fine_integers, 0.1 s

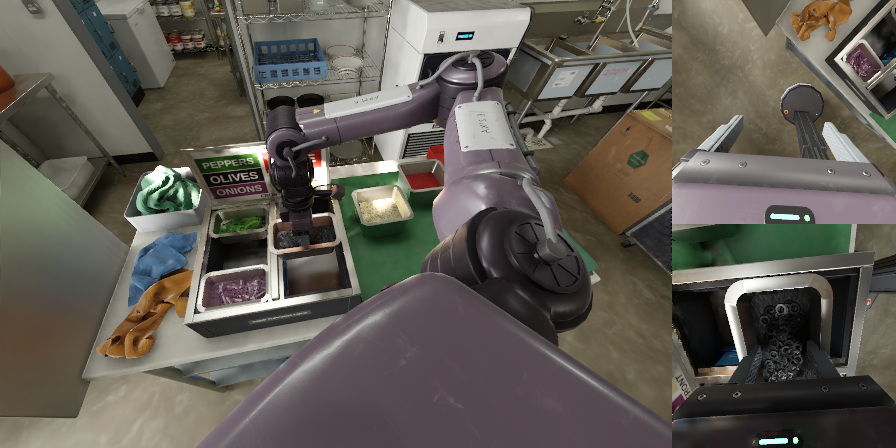R 421 -276 208, 0 0 -100, -80 60 0, 62. L 366 251 534, 0 0 -100, 0 -100 0, 110. Base. Head -47 52. Camera 107 -56 729, 42 -45 -79, -73 -68 0
42143,-27642,20753,14102,-28034,-12,6188,36561,25098,53409,-31415,5,40,11000,0,0,0,-8181,9011

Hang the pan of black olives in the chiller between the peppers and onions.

46050,-24044,21003,14148,-28076,-20,7569,36591,25146,53497,-31424,2,40,11000,-4,-2,3,-8178,9011
